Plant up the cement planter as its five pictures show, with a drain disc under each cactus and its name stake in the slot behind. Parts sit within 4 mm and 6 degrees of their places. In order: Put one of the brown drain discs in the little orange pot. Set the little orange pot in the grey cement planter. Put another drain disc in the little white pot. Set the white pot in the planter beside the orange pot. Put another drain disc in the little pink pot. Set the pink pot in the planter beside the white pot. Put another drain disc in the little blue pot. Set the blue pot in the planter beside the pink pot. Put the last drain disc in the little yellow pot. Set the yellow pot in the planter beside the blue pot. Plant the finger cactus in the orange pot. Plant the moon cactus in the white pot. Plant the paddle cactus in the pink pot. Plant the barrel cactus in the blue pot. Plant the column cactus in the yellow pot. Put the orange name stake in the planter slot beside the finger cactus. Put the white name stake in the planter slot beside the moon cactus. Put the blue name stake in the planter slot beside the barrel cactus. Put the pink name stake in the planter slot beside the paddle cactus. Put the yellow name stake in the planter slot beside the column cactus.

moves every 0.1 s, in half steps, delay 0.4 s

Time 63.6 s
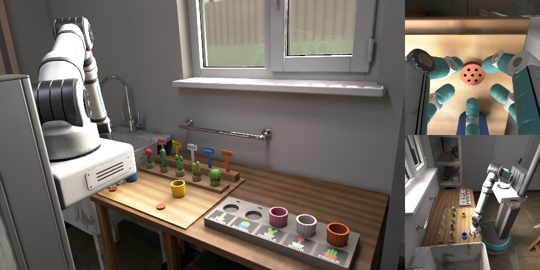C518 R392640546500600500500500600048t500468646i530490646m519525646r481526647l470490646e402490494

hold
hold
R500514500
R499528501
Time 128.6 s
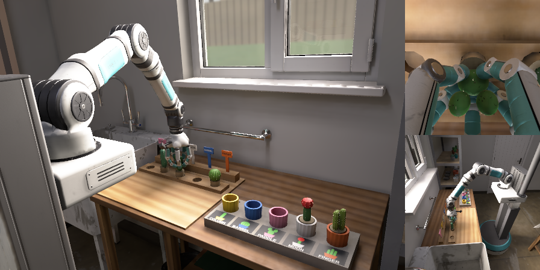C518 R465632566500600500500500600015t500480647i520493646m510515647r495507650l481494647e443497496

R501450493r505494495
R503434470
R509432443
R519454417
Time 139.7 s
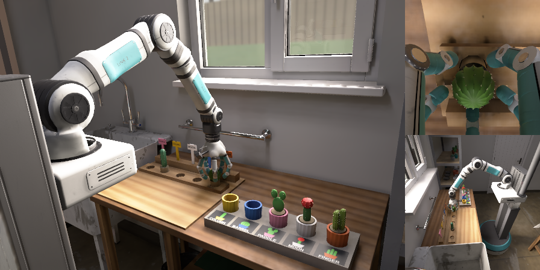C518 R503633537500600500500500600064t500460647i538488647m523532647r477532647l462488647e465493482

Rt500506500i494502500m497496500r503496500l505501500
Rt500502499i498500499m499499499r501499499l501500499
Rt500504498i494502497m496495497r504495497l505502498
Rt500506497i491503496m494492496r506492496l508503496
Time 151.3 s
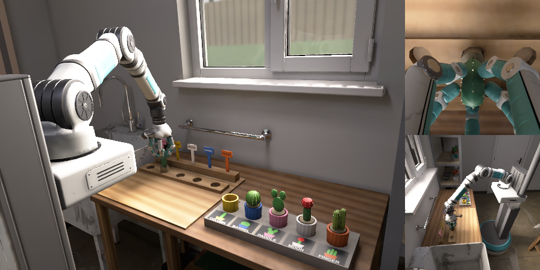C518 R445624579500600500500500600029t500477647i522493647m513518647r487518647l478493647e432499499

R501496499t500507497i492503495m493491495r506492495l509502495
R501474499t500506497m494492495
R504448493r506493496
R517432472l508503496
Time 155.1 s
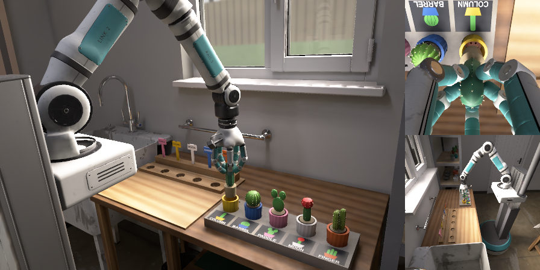C518 R515605486500600500500500600024t500479647i519494646m512516647r488516647l480494646e464462450

R500544500
R500542500
R499532499
R499520499
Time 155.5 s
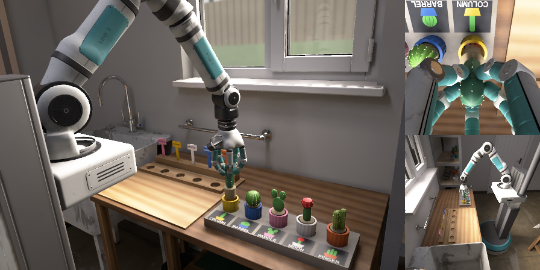C518 R515608486500600500500500600024t500479647i519494646m512516647r488516647l480494646e465462450

R500508497
hold
hold
R499500499
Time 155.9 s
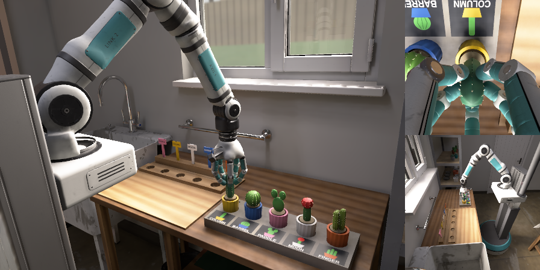C518 R515617486500600500500500600024t500479647i519494646m512516647r488516647l480494646e470468454

Rt500504498i495502498m496495497r504495498l507502497
Rt500501499i498501499m498498499r501498499l502501499
Rt500499500i501500500m501500500r500501500l499500500
hold
Rt500499500i501500500m501501500r499501500l499500500
Rt500499500
Rt500497500i503499500m502503500r498502500l497499500
Rt500496500i504498500m502504500r497503500l496498500
Rt500497500r498503500l497499500
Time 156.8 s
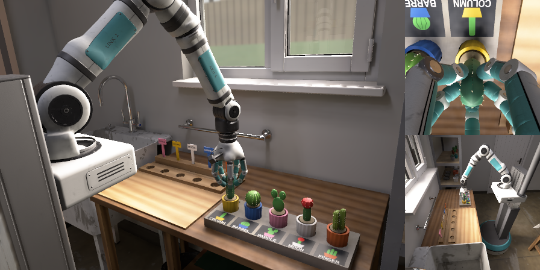C518 R515617486500600500500500600028t500478647i521494647m513517647r487518647l479493647e470469454

Rm502503500
hold
hold
R499476499t500497500i503499500m502502500r499503500l497499500
R500450500t500496500i504499500m502503500r498503500l496499500
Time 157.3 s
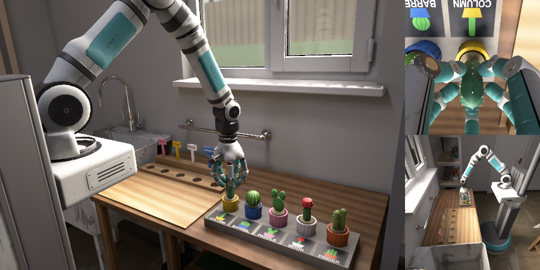C518 R515617486500600500500500600036t500474647i524492647m515521647r484521647l475492647e470469454

R500436506500502500500
R499440516500508500500l498499500
R501460537500520500500
R502484557500530500500m500500499
R506496568500534500500
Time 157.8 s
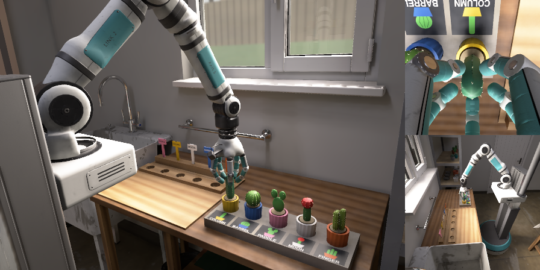C518 R515612486500600500500500600040t500472647i527491647m517523647r484523647l473492647e468466452

R504498569500536500500
R504498569500536500500
R504500569501536501500
R504500569503536500500
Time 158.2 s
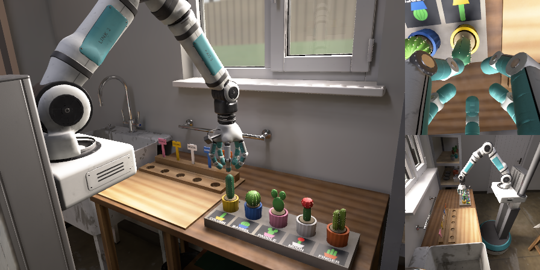C518 R515603494500600500514500599044t500470647i529491647m518524647r483524647l472491647e464463453

R504498569501536499500
R504498569500536500500
R504498569500536500500
R504498569501536499500
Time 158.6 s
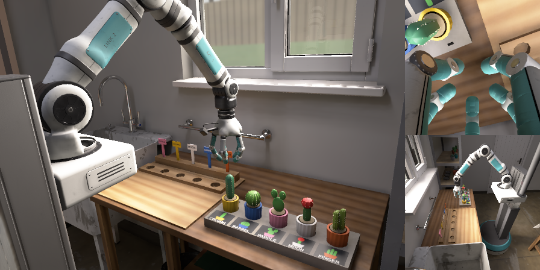C518 R516604510500600500541501591044t500470647i529491647m518524646r483524647l471491647e464468461

R504498569503536500500
R506500568503536500500
R506500568500536500500
R504498569500536500500
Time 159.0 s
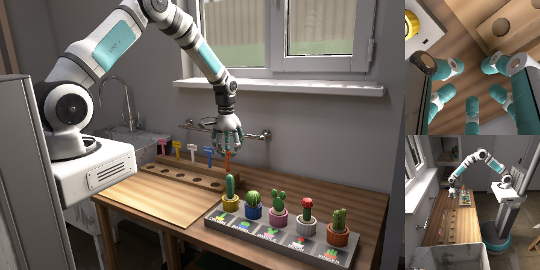C518 R517604526500600499564501577044t500470647i529491647m518524646r483524647l471491647e465475469

R503498568503534500500
R504504564503532500500
R505510554500530500500
R503524530500518500500
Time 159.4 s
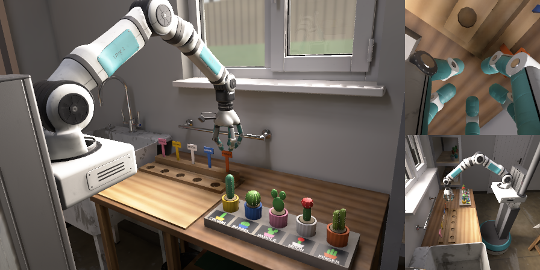C518 R518604542500600499583500556044t500470647i529491647m518524646r483524647l471491647e465484476

R500532508
R500520500
R500504497
hold
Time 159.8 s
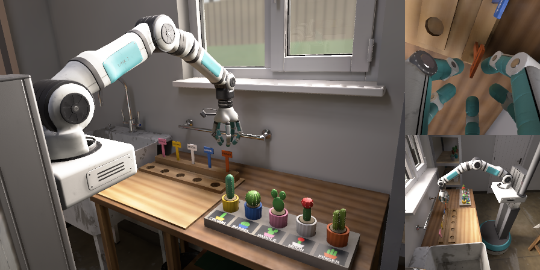C518 R519605557500600499594500533044t500470647i529491647m518524646r483524647l471491647e466495483

hold
hold
hold
hold
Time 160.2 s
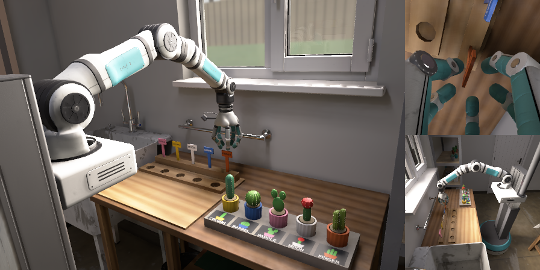C518 R519610558500600500595500531044t500470647i529491647m518524646r483524647l471491647e466499485

R501498496
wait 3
R497508497
R497520497
R497528497
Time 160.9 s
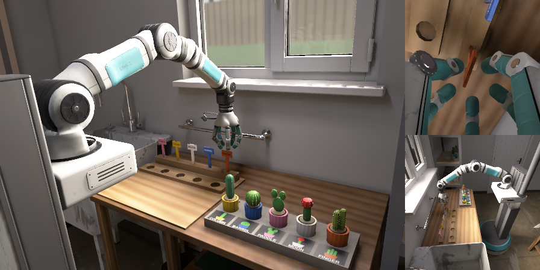C518 R519610558500600500595500531044t500470647i529491647m518524646r483524647l471491647e467499484

R500528497
R500526497
R500520497
R500510497
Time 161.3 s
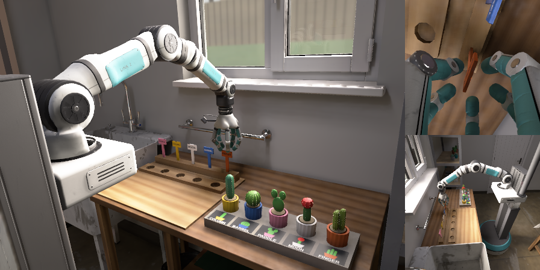C518 R519613558500600500595500531044t500470647i529491647m518524646r483524647l471491647e467500485

hold
R500498497
hold
Rt500502500i498501500m499499500r502498499l502501500
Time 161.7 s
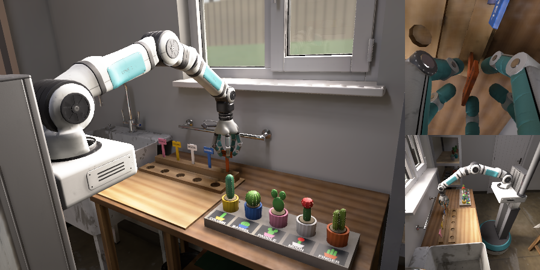C518 R519619558500600500595500531044t500470647i529491647m518524646r483524647l471491647e467504486

Rt500505500i495502500m497497500r504495499l505502500
hold
Rt500505500i495502500m497496500r503496500l505502500
Rt500505500i495501500m498496500r503496500l505502500
Rt500505500i495501500m498496500l505501500
Rt500505500i494501500m497496500r503496500l506501500
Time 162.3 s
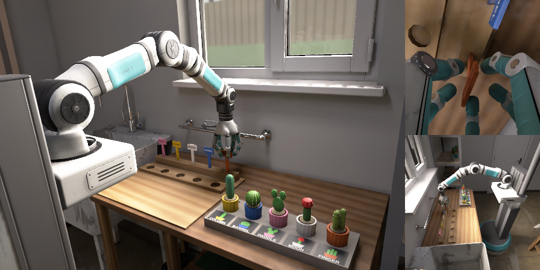C518 R519619558500600500595500531040t500472647i527491647m517523646r484522647l473491647e467504486

Rt500505500i494502500m497496500r503496500l506501500
Rt500505500i494502500m497496500r503496500l506502500
Rt500505500i494502499m497496500r503496500l506502499
Rt500501500i494502499m497496500r503496500l506502499
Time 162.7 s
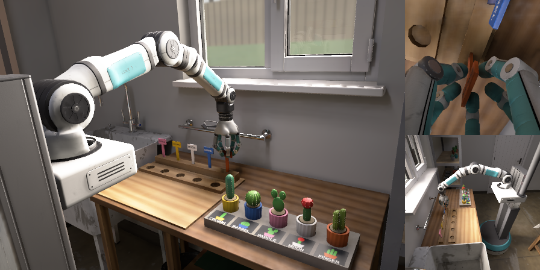C518 R519619558500600500595500531028t500478647i521493647m514519646r487517646l479493647e467504486

Rt500499500i493502499m497496500r503495500l501501499
Rm497496500r503494499
Ri493501499m497496500r503494499
Ri493501500m497495500r503493499
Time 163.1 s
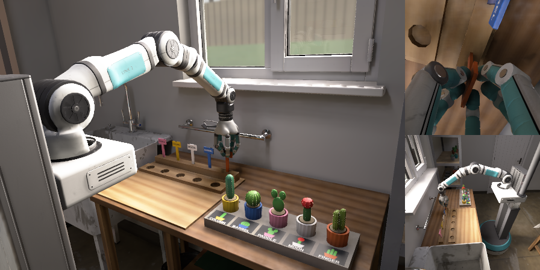C518 R519619558500600500595500531018t500484647i516495647m511515647r490514647l484495647e467504486

Ri492502501m496495499r504493500
Rm495494500r505492500
Rt500502499i492502499m495492501l502502499
Rt500507497i489503493m494492494r506491493l508504496
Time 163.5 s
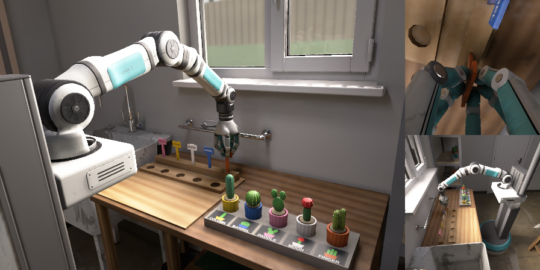C518 R519619558500600500595500531013t500482647i511497648m508511647r493511648l485494647e467504486

Rt500511494i483506487m491487488r510487487l513506492
R500496497t500513493i480507484m489485484r512485485l517508490
R500480497i481506487m489485487
R500458497i480505489l515508491
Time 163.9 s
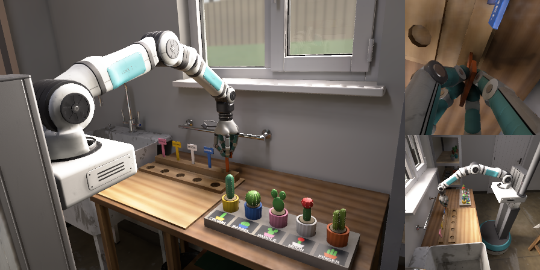C518 R519619558500600500595500531011t500482647i509497651m507509651r494508651l484493647e467504486

R501434496i481505490
R505422488
R523434464
R540456436
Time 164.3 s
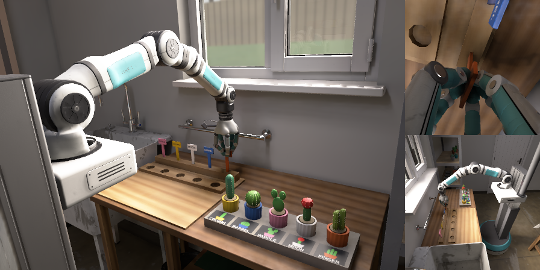C518 R519617558500600500595500531007t500484646i508498649m506509648r495507648l486494646e467503486

R553480419
R557496414
R559502413
R557502411i480504488r511484487l514508491
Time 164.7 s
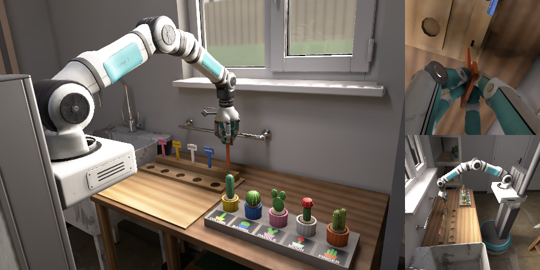C518 R521603555500600500595500531007t500484646i507498650m506509648r495507648l486494646e466493482

R556502413
R556504413
R557502414
R557502414
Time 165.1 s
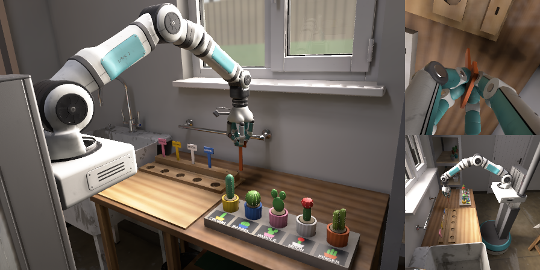C518 R533601537500600500595500531007t500484646i507498650m506509648r495507648l486494646e472487473

R556502413t500510495l514509491
R556504413
R556504413
R557502414
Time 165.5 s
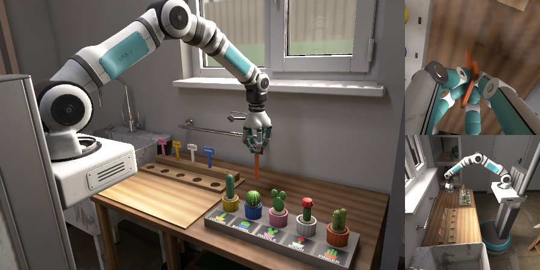C518 R546602518500600500595500531007t500484646i507498650m506509648r495507648l486494646e478485464

R557502414
R555504414
R555502414i481503489r512484487l513509492
R555502414
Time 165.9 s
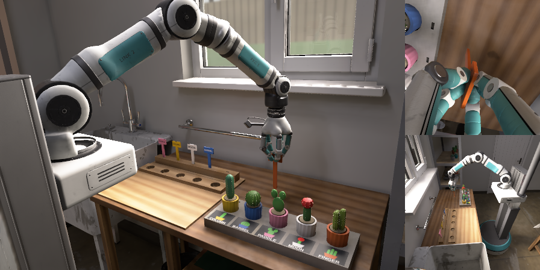C518 R559603499499600500595500531007t500484646i507498650m506509648r495507648l486494646e485486455

R556502413
R557502414
R555502414
R553504416
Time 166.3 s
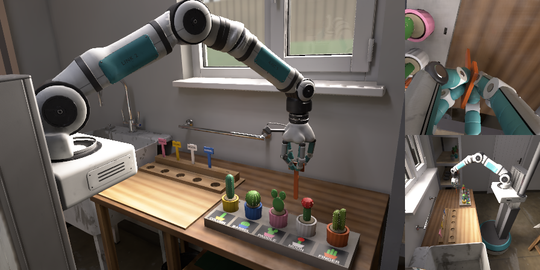C518 R573604480499600500595500531007t500484646i507498650m506509648r495507648l486494646e491490447

R552506420
R547510429
R528520455
R508528483
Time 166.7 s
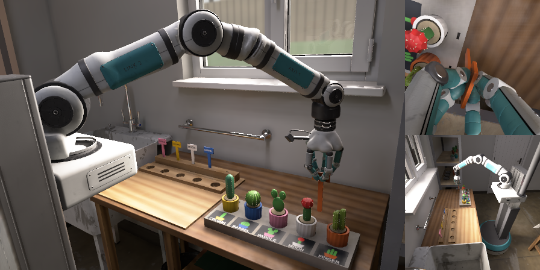C518 R586605461499600500595501531007t500484646i507498650m506509648r496507648l486494646e498497438

R499518499i481502489r512483486l513510492
hold
hold
hold
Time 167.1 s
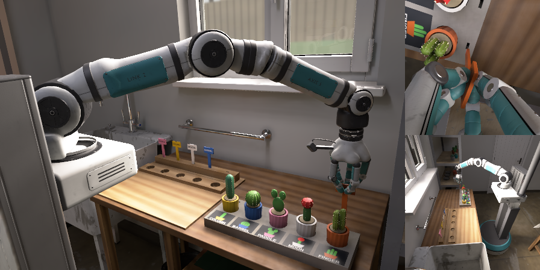C518 R596608447499600500595501531007t500484646i507498650m506509648r496507648l486494646e503508431

hold
hold
hold
R493496502
